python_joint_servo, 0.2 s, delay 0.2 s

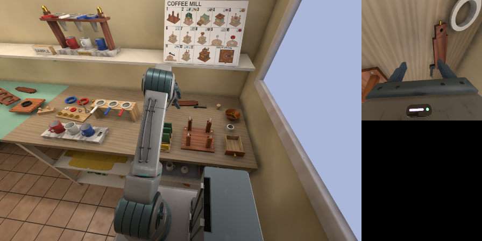R joints 94 48 14 73 -37 55 -65, 36 -667 949, -32 -19 -93, 3 -98 19, 81. Torso joints 520. Base. Head -83 46. Camera -67 70 1533, 8 -69 -72, -99 -12 0
arm.servo_j([1.632, 0.837, 0.239, 1.276, -0.649, 0.967, -1.126])
arm.gripper.move(0.081)
torso.move(0.520)
base.move(0.000, 0.000, 0.000)
head.move(-1.449, 0.800)

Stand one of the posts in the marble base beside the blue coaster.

arm.servo_j([1.498, 0.931, 0.170, 1.150, -0.803, 1.093, -1.246])
